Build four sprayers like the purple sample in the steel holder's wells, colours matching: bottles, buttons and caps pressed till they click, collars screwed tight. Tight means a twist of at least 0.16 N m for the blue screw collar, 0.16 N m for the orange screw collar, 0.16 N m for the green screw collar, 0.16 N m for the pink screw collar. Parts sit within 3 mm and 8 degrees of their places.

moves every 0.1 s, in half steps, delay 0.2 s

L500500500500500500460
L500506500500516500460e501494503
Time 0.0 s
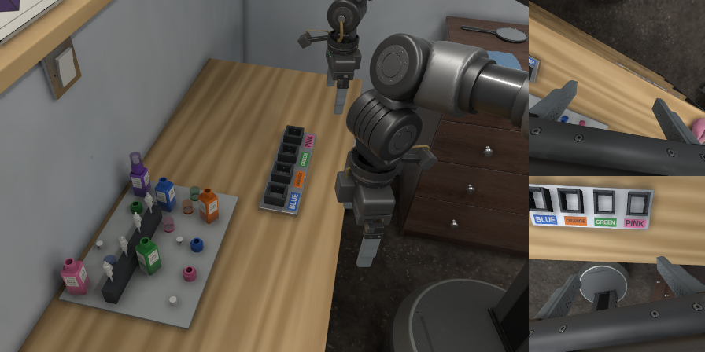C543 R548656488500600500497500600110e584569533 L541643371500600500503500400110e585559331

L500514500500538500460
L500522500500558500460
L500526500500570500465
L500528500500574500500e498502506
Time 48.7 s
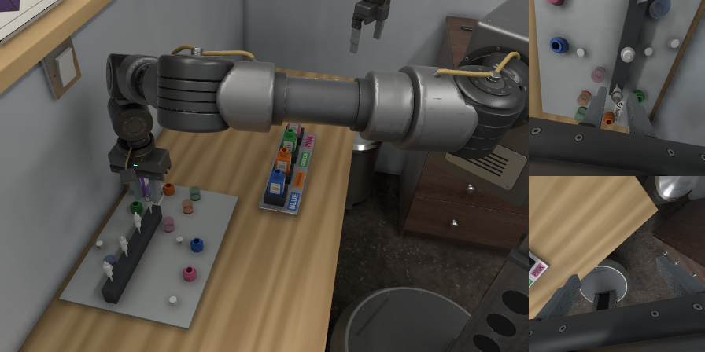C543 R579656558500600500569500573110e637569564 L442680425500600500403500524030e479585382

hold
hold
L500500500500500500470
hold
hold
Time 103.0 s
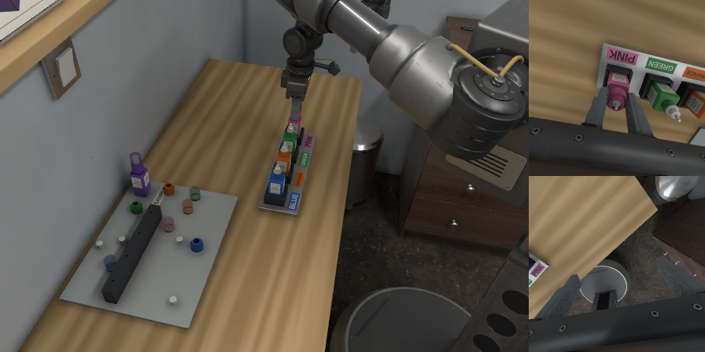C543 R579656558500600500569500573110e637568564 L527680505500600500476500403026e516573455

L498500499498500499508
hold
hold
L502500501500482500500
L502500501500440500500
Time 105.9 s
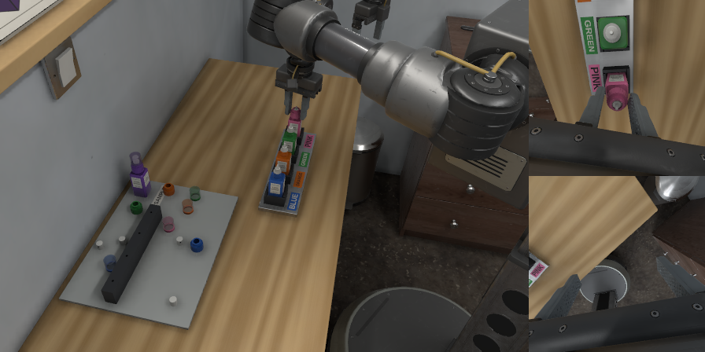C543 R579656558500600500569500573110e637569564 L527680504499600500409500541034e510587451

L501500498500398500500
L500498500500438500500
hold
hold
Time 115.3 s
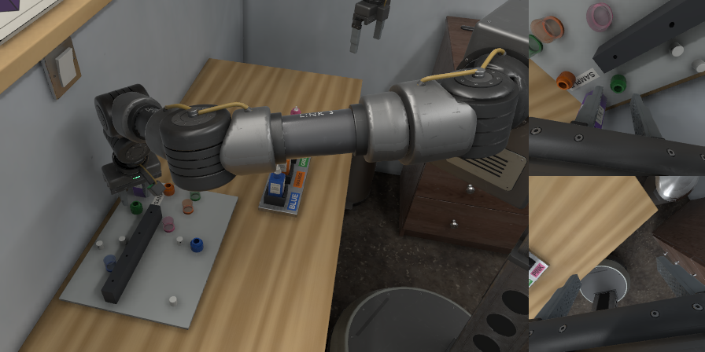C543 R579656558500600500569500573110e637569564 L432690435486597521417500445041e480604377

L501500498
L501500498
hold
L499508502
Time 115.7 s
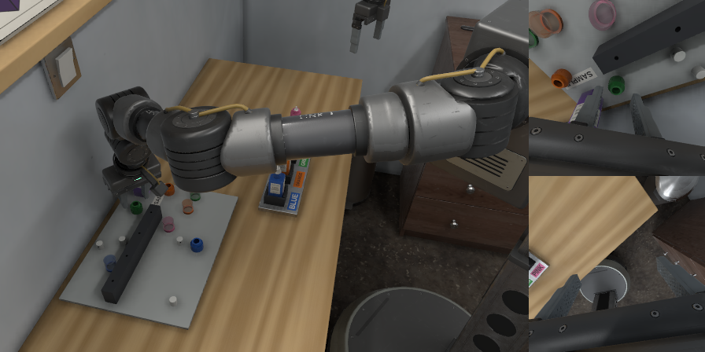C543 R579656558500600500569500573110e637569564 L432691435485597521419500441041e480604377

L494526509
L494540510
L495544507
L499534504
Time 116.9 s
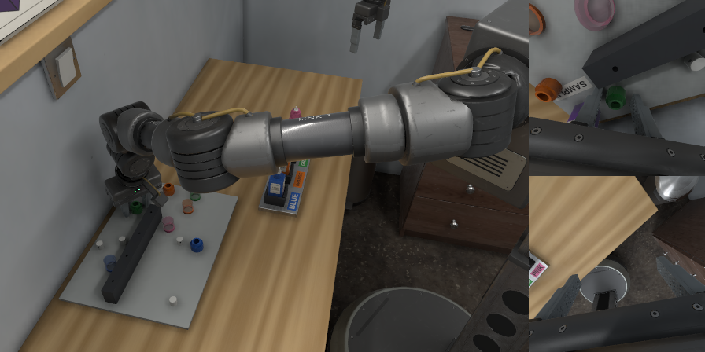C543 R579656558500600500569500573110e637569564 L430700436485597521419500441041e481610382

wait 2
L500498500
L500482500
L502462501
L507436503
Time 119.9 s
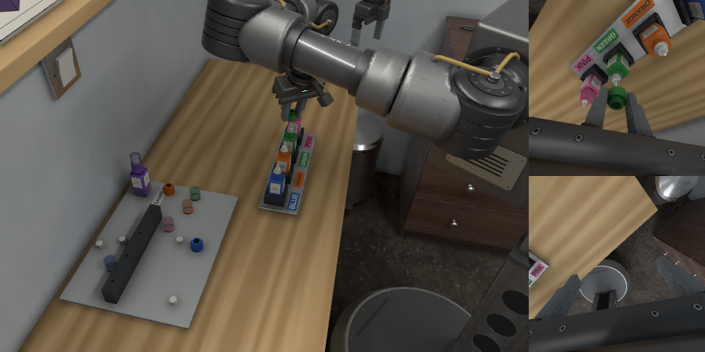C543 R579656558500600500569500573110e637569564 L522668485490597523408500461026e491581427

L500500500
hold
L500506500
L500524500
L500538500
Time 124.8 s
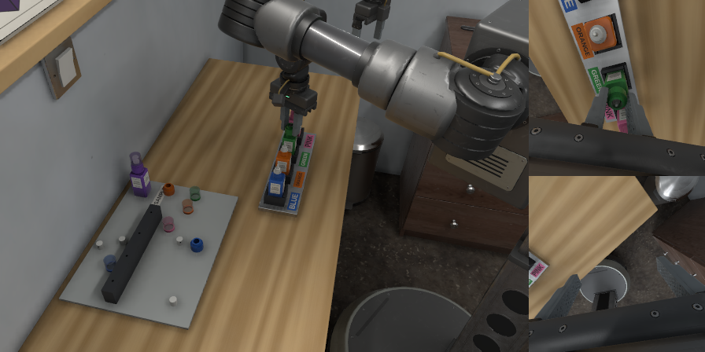C543 R579656558500600500569500573110e637569564 L522679485500600500432500573026e498580437

L500504500500622500500
L500504500500622500500e511478509
L500504500500622500500
L500504500500622500500
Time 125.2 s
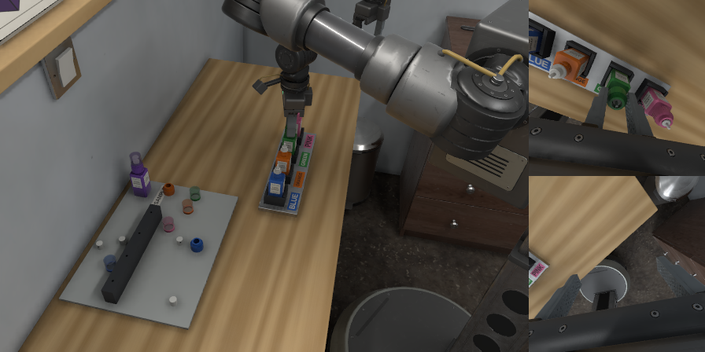C543 R579656558500600500569500573110e637569564 L522679485500600500509500600026e500575439

L500504500500622500500e505494504
L500504500500622500500e498504499
L500504500500622500500
L500504500500622500500e500500500
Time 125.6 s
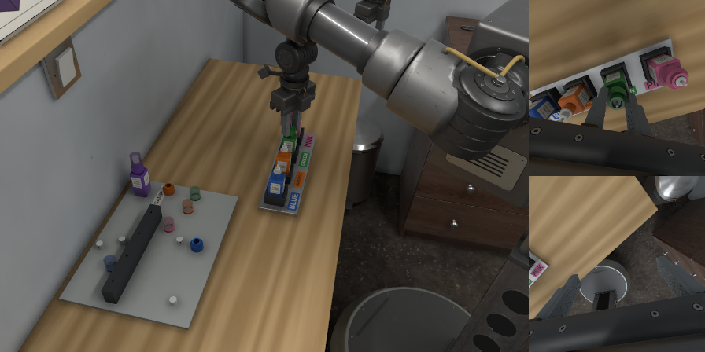C543 R579656558500600500569500573110e637569564 L522679485500600500586500552026e502572441

L500504500500622500500e498504499
L500504500500622500500
L500504500500620500500e498504499
L500504500502622501500
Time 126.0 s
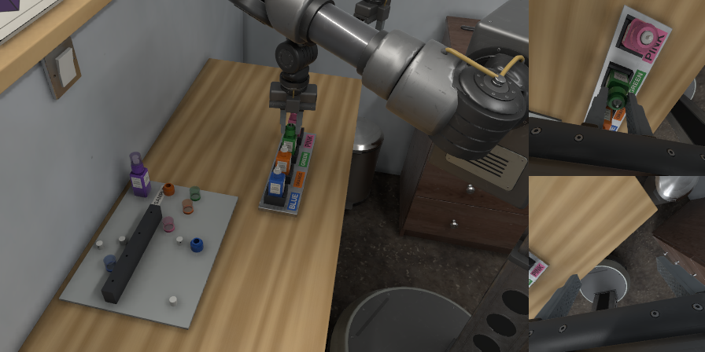C543 R579655558500600500569500573110e637569564 L522679485500600500596500471026e503571441

L500504500500622500500e493510495
L500504500500622500500
L500504500500620500500e498504499
L500504500500624500500
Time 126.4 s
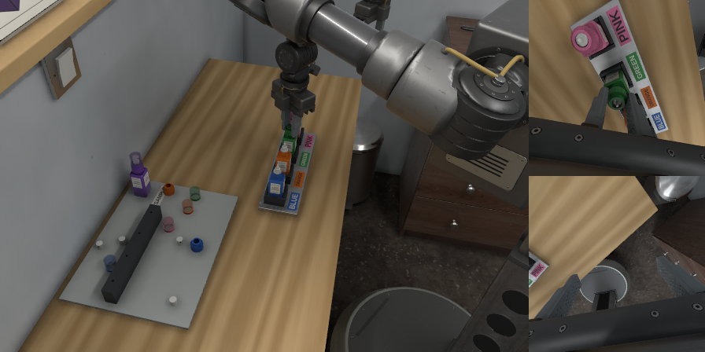C543 R579656558500600500569500573110e637569564 L522680485500600500544500410026e502572441

L500504500500614500500
L500504500500576500500
hold
hold
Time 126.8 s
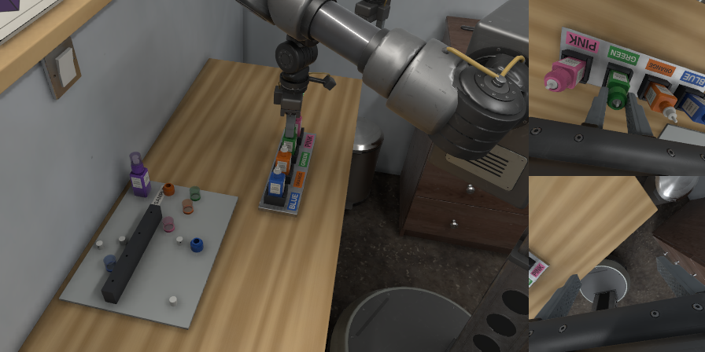C543 R579655558500600500569500573110e637569564 L522680485500600500477500403026e503571441

hold
L500500500
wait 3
L500500500500500500510
L500500500500500500508
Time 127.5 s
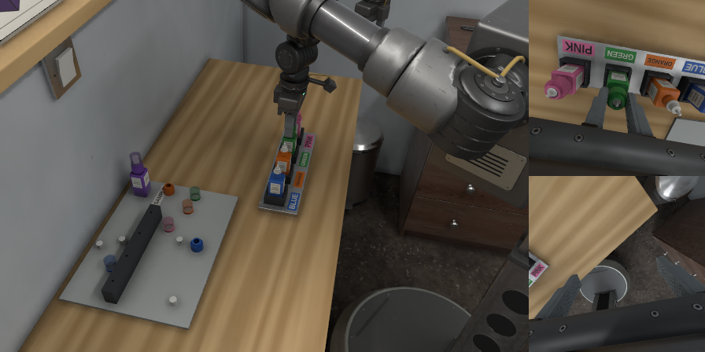C543 R579656558500600500569500573110e637569564 L522680485500600500470500405026e504570442

hold
hold
L500500500500498500500
L500500500500464500500
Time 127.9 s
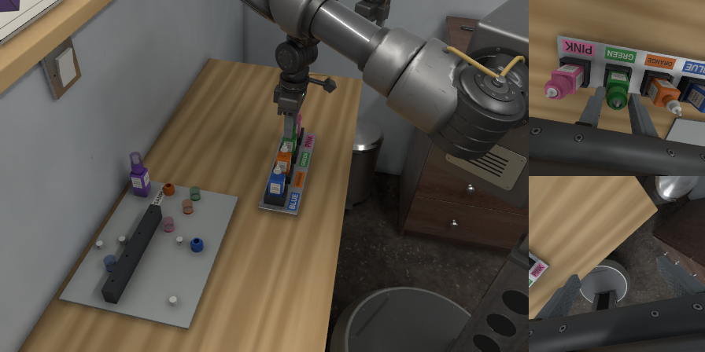C543 R579656558500600500569500573110e637569564 L522680485500600500470500405034e504570442

L501502498502420501500
L501502498502390501500
L501502498501382498500
L500500500501378498500
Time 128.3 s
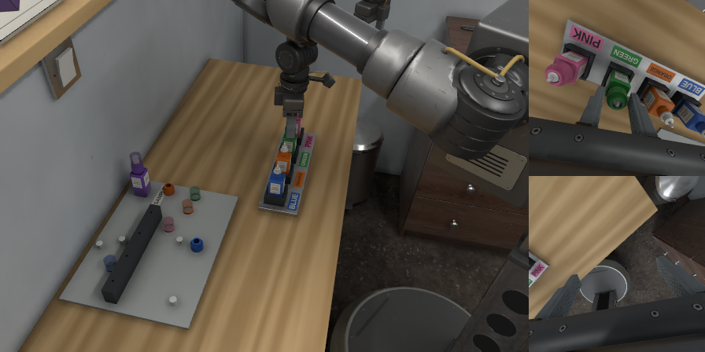C543 R579656558500600500569500573110e637569564 L522680485500600500505500400034e503572441

L500500500500378500500
L502500501500380500500e493518495
L500500500500380500500
L500500500500380500500
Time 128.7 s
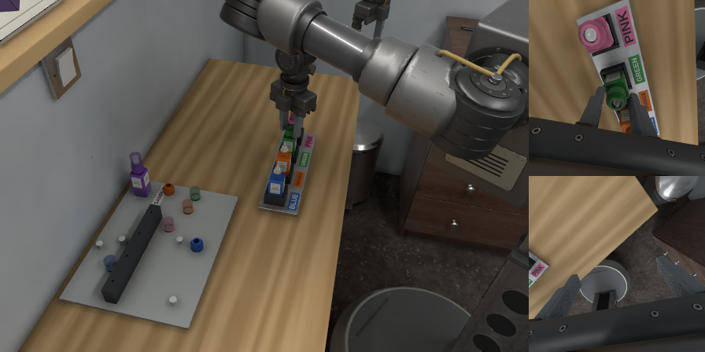C543 R579656558500600500569500573110e637569564 L522680485500600500577500437034e499577439

L500500500500380500500
L500500500500380500500
L500500500500380500500
L500498500500380500500
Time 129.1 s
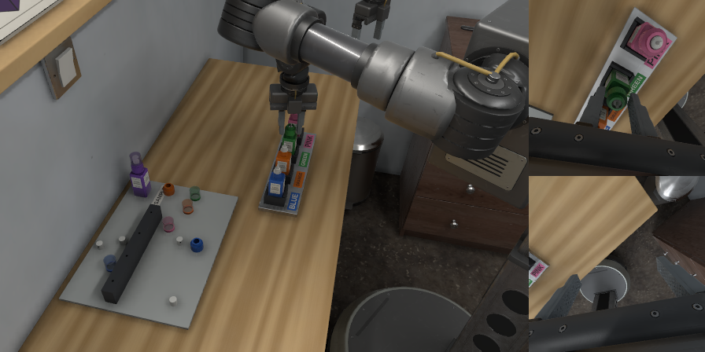C543 R579656558500600500569500573110e637569564 L522680485500600500599500515034e498582437

L502500501500382500500e498502499
L500500500500382500500e503492503
L500500500500380500500
L501500498500380500500e502502501
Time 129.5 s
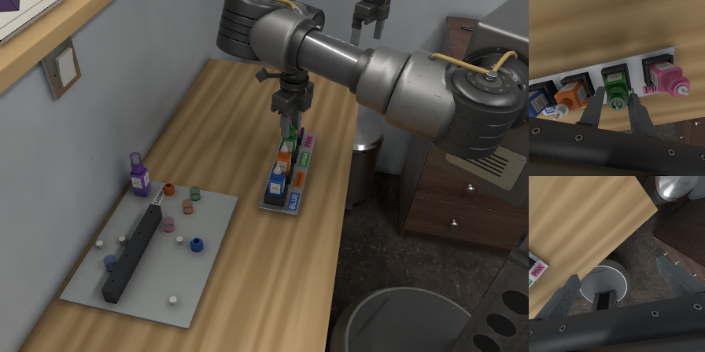C543 R579655558500600500569500573110e637569564 L522680485500600500547500588034e497585436

L501500498500378500500
L500498500500380500500e503490503
L500500500500380500500e500494500
L502498501500380500500
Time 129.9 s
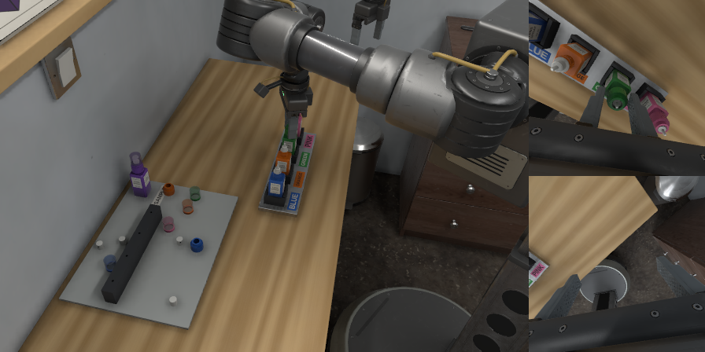C543 R579656558500600500569500573110e637569564 L522680485500600500476500597034e497586436

L501500498500380500500e500498500
L500498500500380500500
L500500500500380500500e503492503
L500500500501380498500e502498501
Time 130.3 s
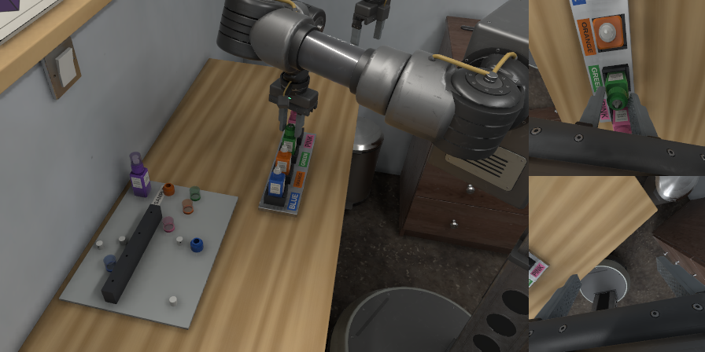C543 R579655558500600500569500573110e637569564 L522680485499600500412500547034e497586436

L500498500501382498500
L500498500500418500500
L501502498500462500500
hold
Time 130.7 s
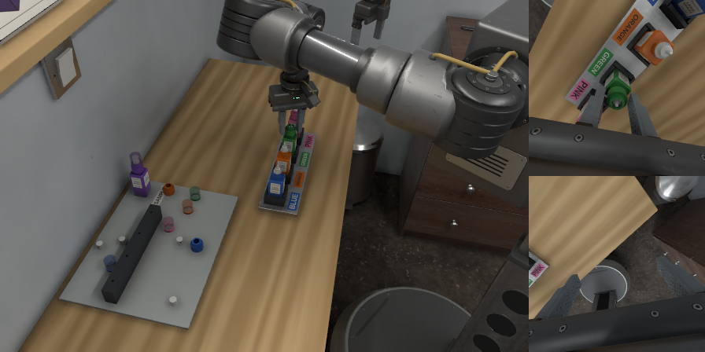C543 R579656558500600500569500573110e637569564 L522680485500600500405500469034e497585436

L500500500
hold
L500498500500500500488
hold
hold
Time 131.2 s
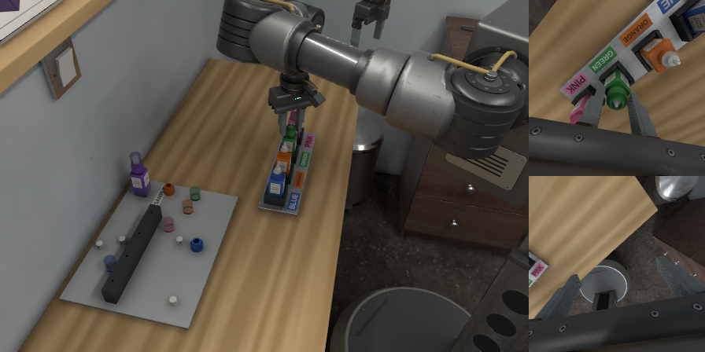C543 R579656558500600500569500573110e637569564 L522680485500600500408500461034e496587436

hold
hold
L500500500500500500495
L500500500500518500500
L500500500500560500500
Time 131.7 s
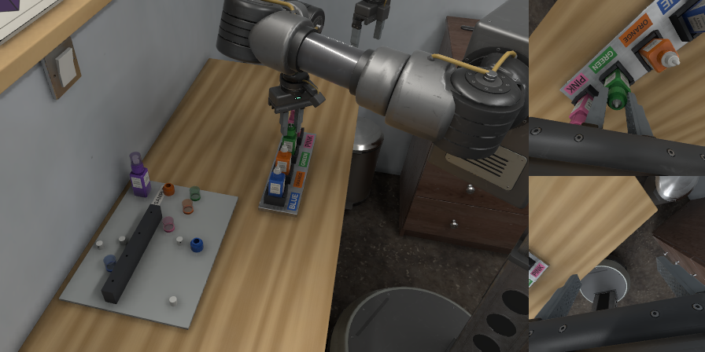C543 R579656558500600500569500573110e637569564 L522680485500600500408500461026e496587436

L500500500500598500500e506476507
L500500500500618500500
L500500500499620502500
L500500500502620501500e507476505
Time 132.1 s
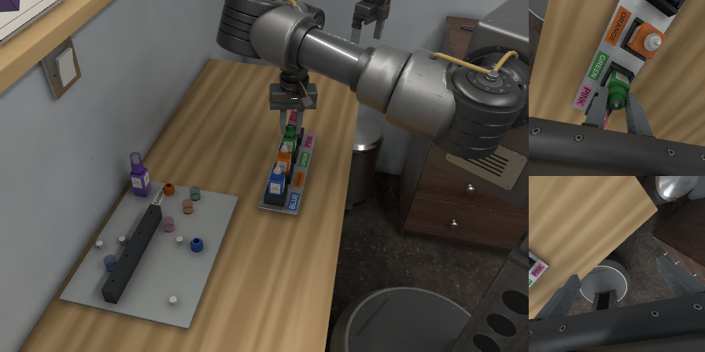C543 R579655558500600500569500573110e637569564 L522680485500600500401500517026e497583437

L500500500500620500500
L500500500502620501500
L500500500502620501500e511474509
L500500500500620500500
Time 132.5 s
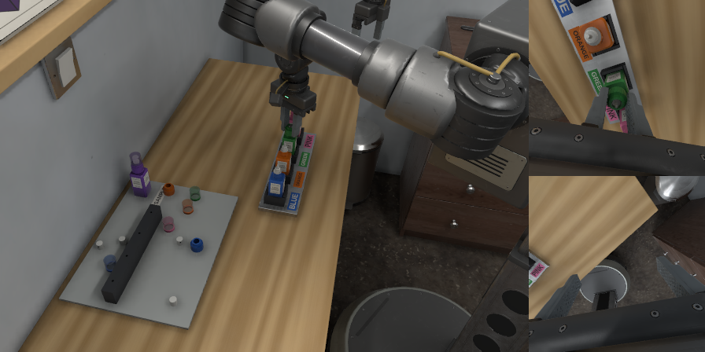C543 R579656558500600500569500573110e637569564 L522680485500600500438500578026e498580438

L500500500500620500500
L500500500502622501500
L500500500502622501500
L500500500500620500500e507488505
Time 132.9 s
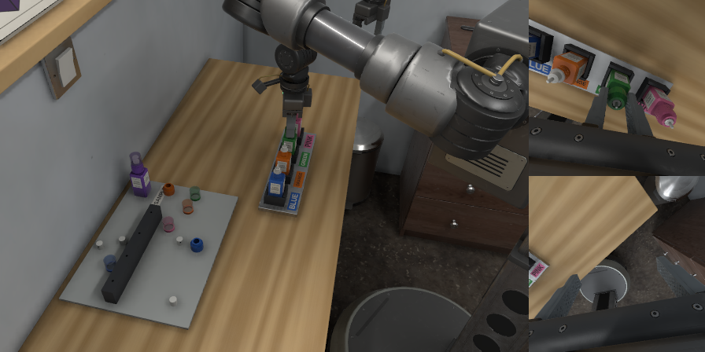C543 R579656558500600500569500573110e637569564 L522680485500600500516500599026e501575440

L500500500500620500500
L500500500500620500500e500498500
L501500498500620500500
L501500498500620500500e495504496
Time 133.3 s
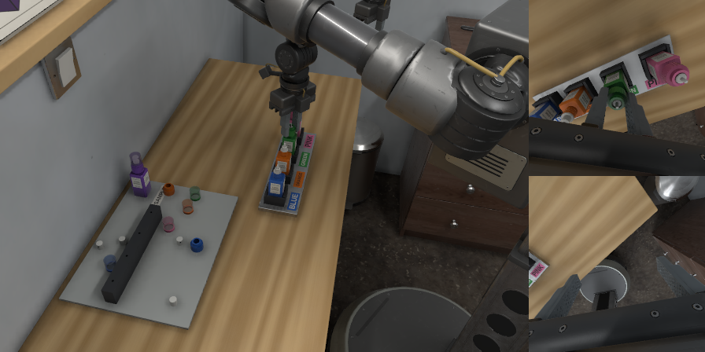C543 R579656558500600500569500573110e637569564 L522680485500600500584500555026e502572441

L501500498500622500500
L500500500500620500500e495506496
L500500500500620500500
L500500500500620500500e500500500
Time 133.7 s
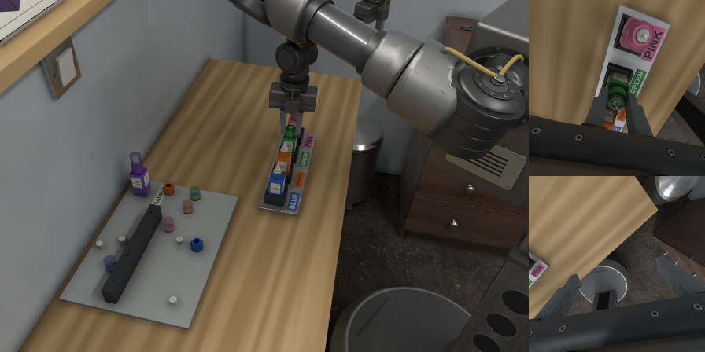C543 R579656558500600500569500573110e637569564 L522680485500600500597500474026e502572441

L501500498500620500500e500500500
L500500500500620500500e495504496
L500500500500622500500
L500500500500622500500
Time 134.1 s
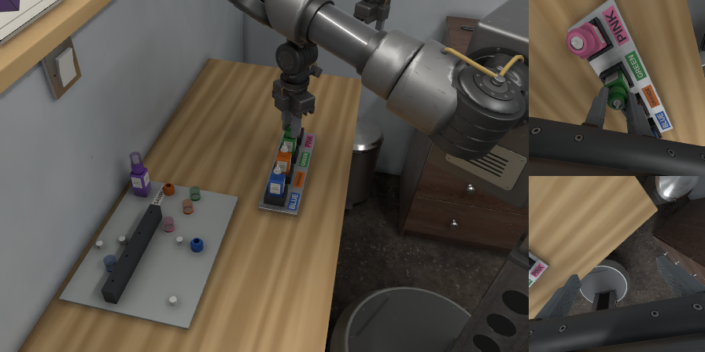C543 R579656558500600500569500573110e637569564 L522680485500600500537500407026e502572441

L500500500500602500500
L500500500500560500500
L500500500500522500500
hold
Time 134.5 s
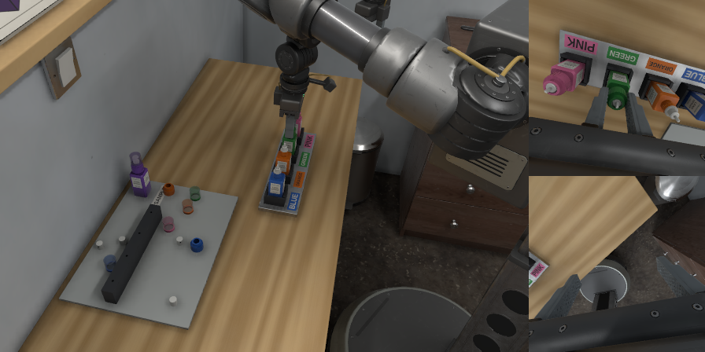C543 R579656558500600500569500573110e637569564 L522680485500600500474500404026e504570442

hold
L500500500500500500510
L500500500500500500508
hold
hold
